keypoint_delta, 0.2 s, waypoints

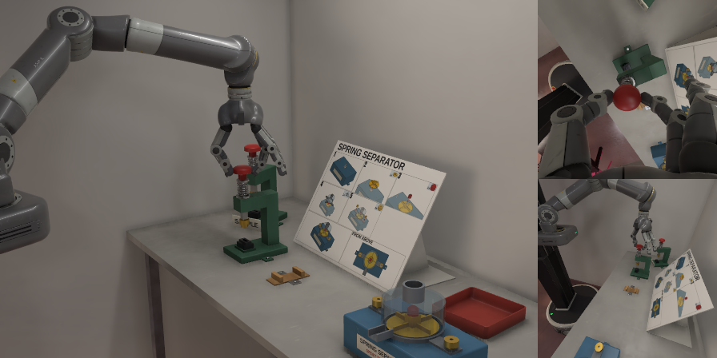R -80 471 1790, 0 100 -1, 100 0 6, 42, tips 0 -35 176, 30 100 174, 0 31 178, -30 98 175. Base. Camera 1528, -1 27 96, 100 3 0

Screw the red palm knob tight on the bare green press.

R500500500517500522482500479t500508498i500496502m500488496r500498501 B499500500
